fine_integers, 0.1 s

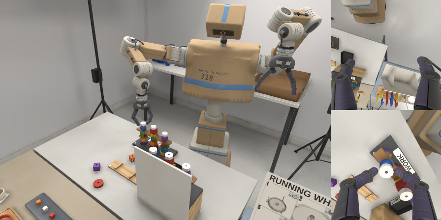R 377 -360 953, 0 1 -100, -49 87 1, 32, tips 0 -25 146, 0 24 147. L 376 250 1238, 3 0 -100, -1 100 0, 126, tips 0 75 146, 0 -74 147. Base. Camera 1353 46 1630, -84 -24 -49, -28 96 1
37698,-36008,95312,7911,-30377,-93,3238,0,-2464,14620,0,2433,14674,37635,24957,123755,-93,31144,-7,12610,0,7455,14602,0,-7405,14655,0,0,0

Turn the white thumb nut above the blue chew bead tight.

37677,-36043,95252,15137,-27479,-100,3164,0,-2463,14629,0,2421,14685,37630,24936,123752,-92,31145,-11,12610,0,7455,14602,0,-7405,14655,-4,27,-2
